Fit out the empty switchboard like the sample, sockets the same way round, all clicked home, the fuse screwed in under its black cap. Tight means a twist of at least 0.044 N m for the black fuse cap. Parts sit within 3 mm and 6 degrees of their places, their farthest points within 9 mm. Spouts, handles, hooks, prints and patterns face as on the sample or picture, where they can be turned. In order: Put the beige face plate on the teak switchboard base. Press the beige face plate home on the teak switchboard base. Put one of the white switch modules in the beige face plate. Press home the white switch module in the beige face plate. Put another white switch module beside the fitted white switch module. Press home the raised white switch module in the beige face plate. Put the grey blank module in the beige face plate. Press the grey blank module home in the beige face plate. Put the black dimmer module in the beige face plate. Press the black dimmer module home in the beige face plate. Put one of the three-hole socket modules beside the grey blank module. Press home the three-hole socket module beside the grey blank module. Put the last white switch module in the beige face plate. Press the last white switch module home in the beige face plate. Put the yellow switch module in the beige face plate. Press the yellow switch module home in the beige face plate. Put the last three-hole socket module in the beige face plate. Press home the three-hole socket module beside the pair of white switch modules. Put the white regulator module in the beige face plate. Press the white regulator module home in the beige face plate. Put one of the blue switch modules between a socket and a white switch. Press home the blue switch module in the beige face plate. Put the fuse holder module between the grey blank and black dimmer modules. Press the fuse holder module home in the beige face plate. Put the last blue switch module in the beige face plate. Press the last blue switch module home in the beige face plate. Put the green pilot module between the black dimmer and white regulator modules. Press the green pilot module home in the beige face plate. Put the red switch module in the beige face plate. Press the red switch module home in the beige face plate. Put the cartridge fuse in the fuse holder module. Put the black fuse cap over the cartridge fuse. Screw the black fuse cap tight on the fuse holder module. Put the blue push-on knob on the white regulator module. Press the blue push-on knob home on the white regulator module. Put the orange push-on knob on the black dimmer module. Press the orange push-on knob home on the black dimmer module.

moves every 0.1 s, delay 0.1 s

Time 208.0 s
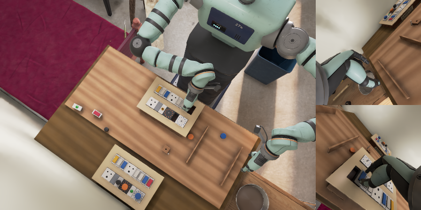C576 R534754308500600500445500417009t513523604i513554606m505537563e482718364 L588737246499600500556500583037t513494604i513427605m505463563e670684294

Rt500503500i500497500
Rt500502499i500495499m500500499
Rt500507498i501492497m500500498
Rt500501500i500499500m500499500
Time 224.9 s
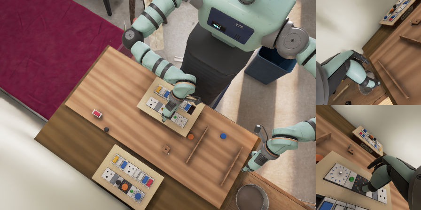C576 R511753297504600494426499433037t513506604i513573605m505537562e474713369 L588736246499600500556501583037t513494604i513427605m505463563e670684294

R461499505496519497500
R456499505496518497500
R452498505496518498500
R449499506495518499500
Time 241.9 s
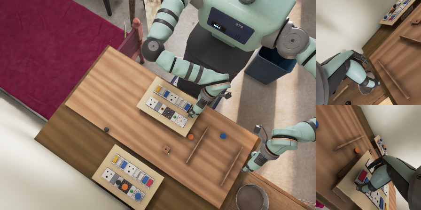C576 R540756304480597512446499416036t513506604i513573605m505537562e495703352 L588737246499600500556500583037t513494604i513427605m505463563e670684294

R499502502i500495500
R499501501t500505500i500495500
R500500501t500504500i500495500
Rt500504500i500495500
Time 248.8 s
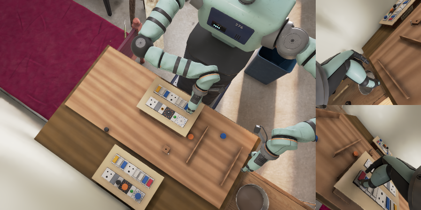C576 R539754305500600500446500416012t513521605i513554606m505537562e484710359 L588737246500600500556500583037t513494604i513427605m505463563e670684294

Rt501507498i501491498m500500499
Rt500501500i500498500m500500501
Rt500505499i500496499m499500500
R499499502500501500500t500508498i501494498m500500497
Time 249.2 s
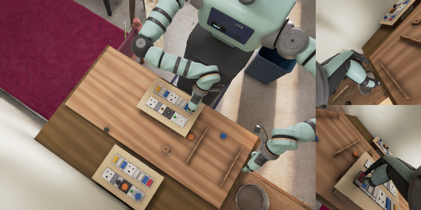C576 R539754305500600500446500416001t513528604i514546605m505537562e485710359 L588737246499600500556500583037t513494604i513427605m505463563e670684294

Rt500500501i500503500m500500501
Rt500497501m500500501
hold
hold
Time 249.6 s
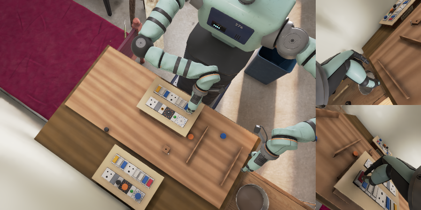C576 R539754305500600500445500416000t513530604i514547605m505537562e485709359 L588737246499600500556500583037t513494604i513427605m505463563e670684294

R500499502
R501500502
R501503502
R500506502
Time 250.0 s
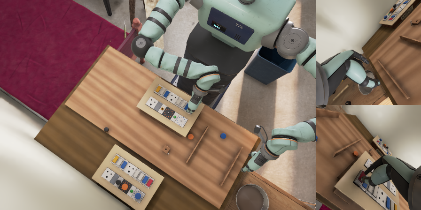C576 R539754305500600500445500416002t513528604i514550605m505537562e485710359 L588737246499600500556500583037t513494604i513427605m505463563e670684294

R499507502
R499508502t500501500
R499510502i499502501
R499511501t500503499i500499500
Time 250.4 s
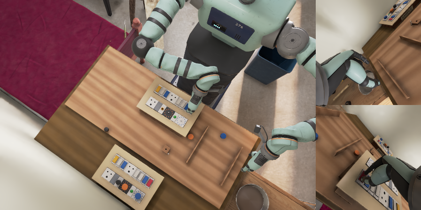C576 R539757305500600499445499416002t513528604i514549605m505537562e485712360 L588737246499600500556501583037t513494604i513427605m505463563e670684294

R499512501t501507498i501494498m500500498
Rt501512497i501490497m500500497
hold
R498512500t501510497i501493497m500500497
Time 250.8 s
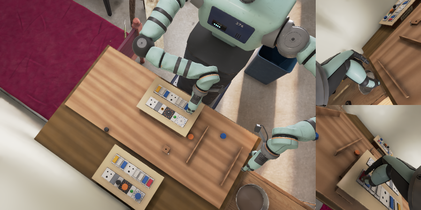C576 R539757306500600499445499416000t513530603i514546604m505537561e485712360 L588736246499600500556501583037t513494604i513427605m505463563e669684294

Rt500496502i498508503m500500502
R497505499t500488502i498514503m500500502
R498494500t501480502i498518502
R500488502499500500500t501472501i499526501m500500502
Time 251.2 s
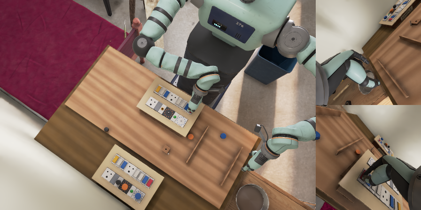C576 R539757306500600500445500416000t513532603i514545604m505537561e485712360 L588737246499600500556501583037t513494604i513427605m505463563e669684294

R501488503t501477499i500524499
Rt500484499i500518499e501501500
R501496504t499487500i500515500
Rt499486499i500513499
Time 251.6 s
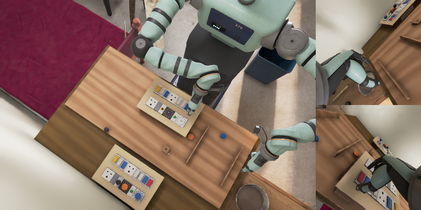C576 R539754306500600499445499416040t514503604i513574605m505537562e485710359 L588737245499600500556500583037t513494604i513427605m505463563e670684294

Ri501510499
Ri500505499
R500499501
hold
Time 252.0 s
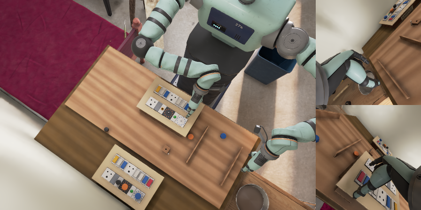C576 R539754306500600499445499416060t512490603i513589604m505537563e485710359 L588737246499600500556500583037t513494604i513427605m505463563e670684294

R501499502
hold
hold
hold
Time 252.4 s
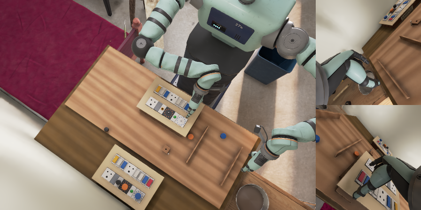C576 R540754306500600499445499416061t512489603i513589604m505537563e485710359 L588737246499600500556501583037t513494604i513427605m505463563e670684294

hold
hold
R500498502
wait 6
R498495499t500508500i500495501
R496492494500498500500t500512497i500490499
R490493482499496500500t500515490i500489494
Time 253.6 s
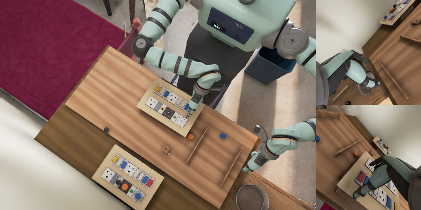C576 R539753306500600499445499416058t513492604i513587604m505537563e485710359 L588737246499600500556500583037t513494604i513427605m505463563e670684294

R483497471499494500500t500513487i500488487
R477499463499490501500t500511490i500489488
R475498457498487501500t501511495i501490493
R474499455497484501500t501510498i501490498
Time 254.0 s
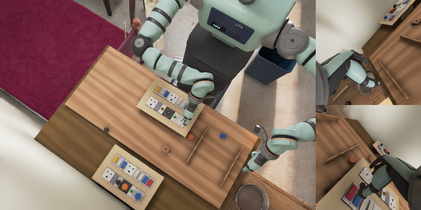C576 R533752294500600499454499411031t513510592i513570593m505537563e484712360 L588737246499600500556501583037t513494604i513427605m505463563e670684294

R474500455497482501500t501511499i501489500
R474502455496482501500t500500499i500499500
R474506456496484501500t500501499i500499499m500500498
R475512458497487500500t500497500i501496500m500499500
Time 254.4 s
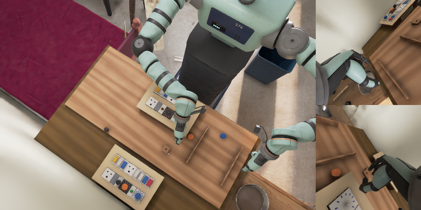C576 R521753273499600496478496403015t514520590i514559592m505537563e485713360 L588737246499600500556501583037t513494604i513427605m505463563e670684294

R477516462497490500500t501502500i501495500m500500501
R483517473497494501500t501503500m500500501
R491515485498497500500i500498500
R496510495t500503500
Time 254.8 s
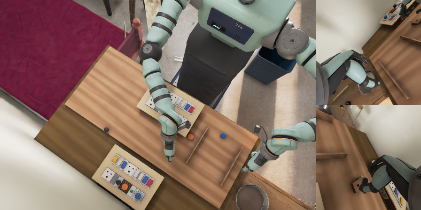C576 R512760257499600494493494400013t514520590i515556591m505537563e494714354 L588737245500600500556500583037t513494604i513427605m505463563e670684294

R499506500t499500500i500498499
Rt500503499i501495498m500500498
Rt500499500i500499500m500500499
Rt500502500i500499500
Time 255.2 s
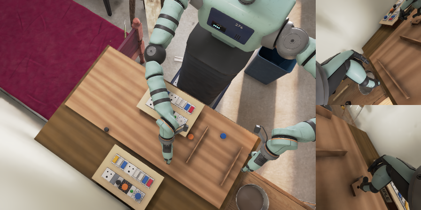C576 R511764255500600493494493400010t514523590i515553591m505537562e497715353 L588737246499600500556501583037t513494604i513427605m505463563e670684294

Rt500500501i499503501m500500501
R500499502
R500503502
R500507502
R500508502
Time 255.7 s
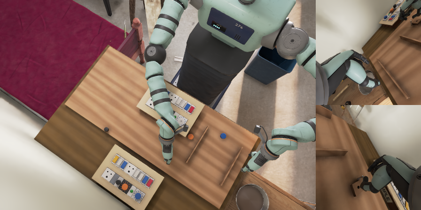C576 R511765255500600493494493400009t514524591i515555591m505536562e497716353 L588737246499600500556500583037t513494604i513427605m505463563e670684294

R500508502t500503500i500498500
R500506502t500505500i500495500
R499503502
R500501502i500495500
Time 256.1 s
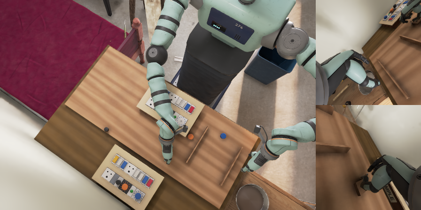C576 R511769254500600493494493400006t514526591i515553592m505536562e499718353 L588737246499600500556500583037t513494604i513427605m505463563e670684294

R500500502i500495500
Rt500501500i500495500
Rt500502500i500495500
Rt500504500i500495500
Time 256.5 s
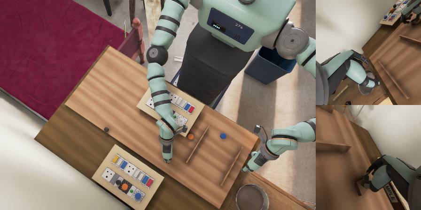C576 R511770254500600493494493400001t514529591i515547592m505536562e499718353 L588737246499600500556500583037t513494604i513427605m505463563e670684294

Rt500499500i500499500
Rt501502498i501498498m500500499
Rt501503497i501497497m500500497
R500495502
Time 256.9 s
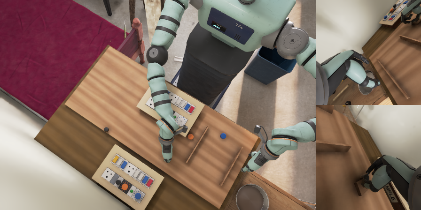C576 R511770254500600493494493400000t514529591i516545592m505536562e499718353 L588737246499600500556500583037t513494604i513427605m505463563e670684294

R500490503t500504499i500496499m500500497
R500481504m500500497
R499474506500501500500
R499470512500503500500i501497498m500500497e483487505
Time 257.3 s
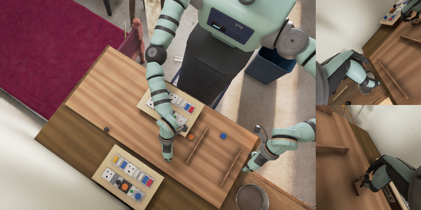C576 R511766255500600493494493400000t514530590i516544592m505537558e497717354 L588737246499600500556500583037t513494604i513427605m505463563e670684294

R498469518500505500500e477487508
R497475525500506500500
R496482532500508500500
R494490539501511500500m500501499
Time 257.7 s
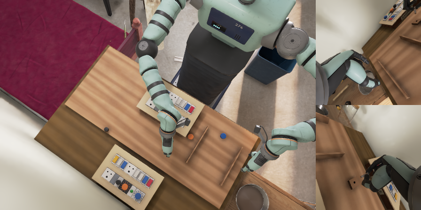C576 R510754262499600492487492401000t514530590i516544592m505537555e487712358 L588737246499600500556500583037t513494604i513427605m505463563e670684294

R494496545501513500500
R494498550501514499500
R493499552501515499500
R493500549501515500500
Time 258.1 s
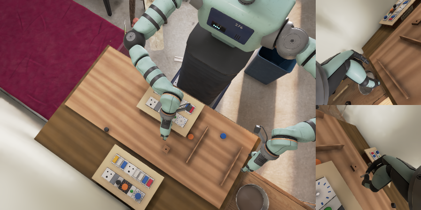C576 R508752280498600493469492405000t514530590i516544592m505538554e475713369 L588737246499600500556500583037t513494604i513427605m505463563e670684294

R494500544501513500500
R496500537501510500500
R496500529501508500500
R497502522501507500500
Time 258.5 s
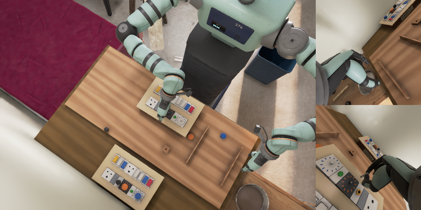C576 R505752299496600493452492413000t514530590i516544592m505538554e467714378 L588737246499600500556501583037t513494604i513427605m505463563e670684294

R498503516501505500500
R499503509
R499502504
Re500497499
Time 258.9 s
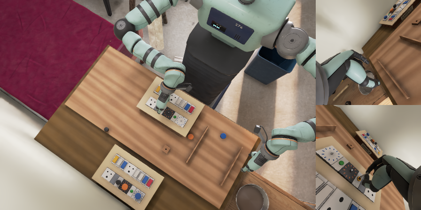C576 R504753306496600494446492416000t514530590i516544592m505538554e465714381 L588737246499600500556500583037t513494604i513427605m505463563e670684294

hold
hold
R500499502500500499500
R500500503
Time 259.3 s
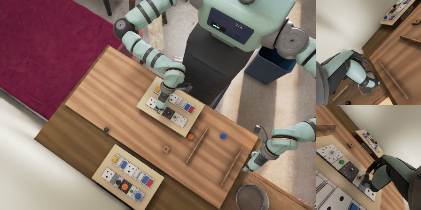C576 R504754306496600494446493416000t514530590i516544592m505538554e465713381 L588737246499600500556500583037t513494604i513427605m505463563e670684294

R500500502500500499500
R500501502t502504498
hold
R500500501
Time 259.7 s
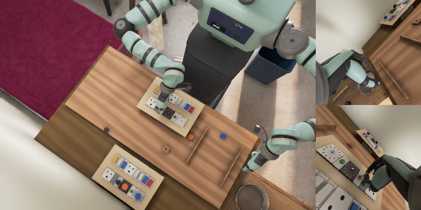C576 R504754306497600494445494416000t514530590i516544592m505538554e465714382 L588737246499600500556500583037t513494604i513427605m505463563e670684294

hold
hold
hold
R499499502
R498499502
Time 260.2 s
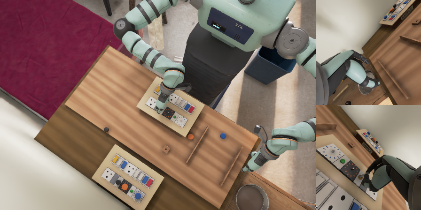C576 R504755306497600494445494416000t515530590i516545592m505538554e465714381 L588737246499600500556500583037t513494604i513427605m505463563e670684294

hold
hold
hold
R500499501501500500500
R499498501502500500500
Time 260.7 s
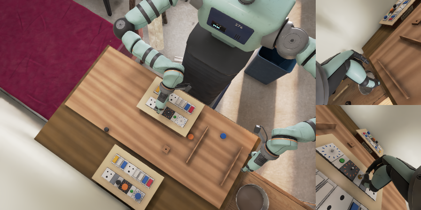C576 R504755306497600495445494416000t515530590i516545592m505538554e465714382 L588737246499600500556500583037t513494604i513427605m505463563e670684294

R499498501502500501500
hold
R500498502500500500500
R500498502
hold
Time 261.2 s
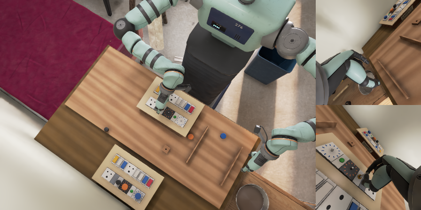C576 R504755306497600497446496416000t515530590i516545592m505538554e465714381 L588737246499600500556500583037t513494604i513427605m505463563e670684294

hold
R500499501
R500500501
hold
R500501502
R500502502
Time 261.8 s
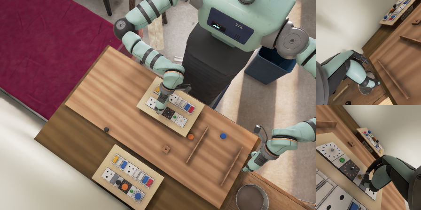C576 R504755306497600497445496416000t515530590i516545592m505538554e465714381 L588737246499600500556500583037t513494604i513427605m505463563e670684294

R500502501
hold
hold
hold
R500502502
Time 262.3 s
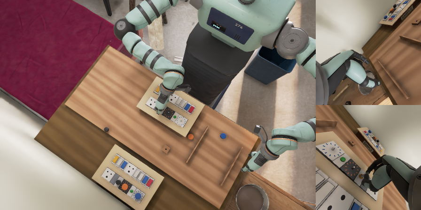C576 R504756306497600497445496416000t515530590i516545592m505538554e465715381 L588737246499600500556500583037t513494604i513427605m505463563e670684294

R500506502
R500507501
R500505501t500503499
R500502501t500501500i500499500
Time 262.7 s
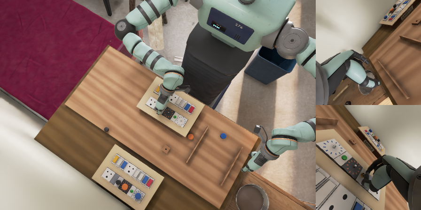C576 R504759306497600497445496416000t515530590i516545592m505538554e466716381 L588737246499600500556500583037t513494604i513427605m505463563e670684294

R500501501t500499500i500501500
Rt500499500i500501500
Rt500498500i500502500
Rt500497500i500503500
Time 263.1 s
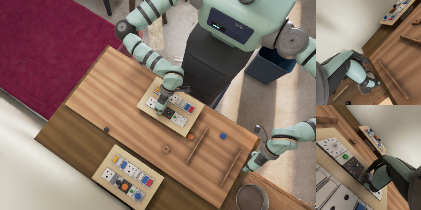C576 R504760306497600497446496416000t515529591i516546592m505538554e466717381 L588737246499600500556500583037t513494604i513427605m505463563e670684294

Rt500494500i499508499m500500501
Rt499490500i498512499m500499504
R500497502t499486501i498516500m500500505
R500492502t497487501i498515500m500500505
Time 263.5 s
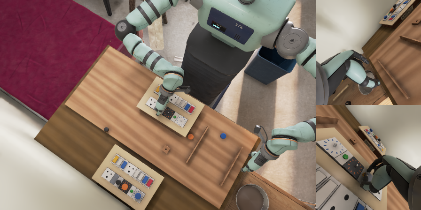C576 R504760306497600497446496416010t515523591i515554591m505537556e466717381 L588737246499600500556500583037t513494604i513427605m505463563e670684294

R499486502t498492500m500500504
R500483501t499497499
R500483501
R499488501m500500501
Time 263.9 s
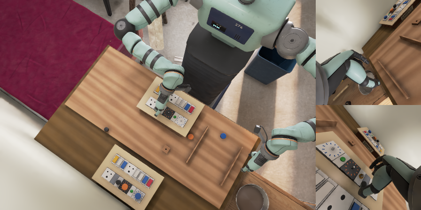C576 R504756306497600497446496416029t513511591i513568591m505537561e465714381 L588737246499600500556500583037t513494604i513427605m505463563e670684294

hold
R500498502
hold
hold
hold
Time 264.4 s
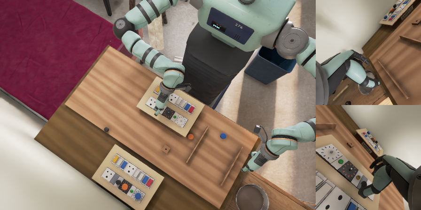C576 R504753306497600497445496416029t513511590i513568591m505537562e465713381 L588737246499600500556500583037t513494604i513427605m505463563e670684294

Rt501498503i499502504
Rt503493510i499509511
Rt500486512i499516512
Rt499482509i501514508
Rt499487504i501510502
Rt500493500
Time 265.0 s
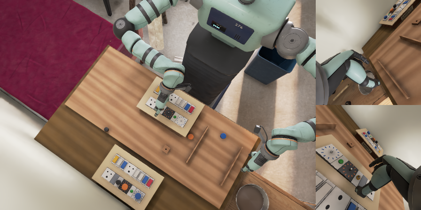C576 R504753306497600497445496416052t514497603i512585604m505537562e465713381 L588737246499600500556500583037t513494604i513427605m505463563e670684294

Rt499497499
hold
hold
hold
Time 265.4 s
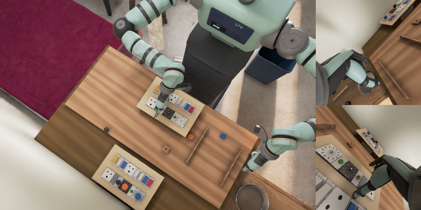C576 R504753306497600497446496416060t513489603i513588604m505537562e465713381 L588737246499600500556500583037t513494604i513427605m505463563e670684294

R497495500t500511501i500494501
R492492499500501500500t500516502i500489501
R481493495500503500500t500515501i500488500
R469497491500506499500t500513500
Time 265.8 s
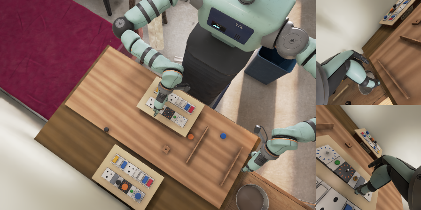C576 R501751305497600497444496417044t513501605i513578606m505537562e465712381 L588737246499600500556501583037t513494604i513427605m505463563e670684294

R458499487500508499500t500511500i500492499
R452498485500510500500t500511500i500489500
R450498484501513500500t500502500i500496500
R450498484500515499500t500505499i500494500m500500498
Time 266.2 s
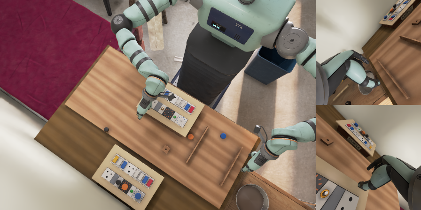C576 R482751299498600499434497425025t513514605i513566605m505537562e463711383 L588737246499600500556501583037t513494604i513427605m505463563e670684294

R451499484500516499500t500501500m500499500
R450501484500516500500t500499500i500498500m500500501
R450505484500514500500t500503500i500496500m500500501
R451509484499512500500t500502500i500498500
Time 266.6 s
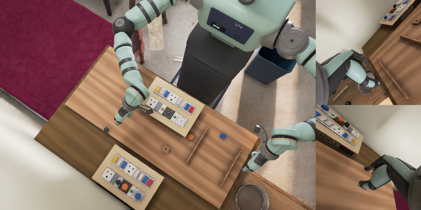C576 R460752291499600500418500443022t513515604i513563605m505536562e465710380 L588737246499600500556501583037t513494604i513427605m505463563e670684294

R455515486499510500500t500503500i500497500
R461519487499507500500t500501500i499500500
R473519492499504501500i500501500
R485516497499502501500i500501500
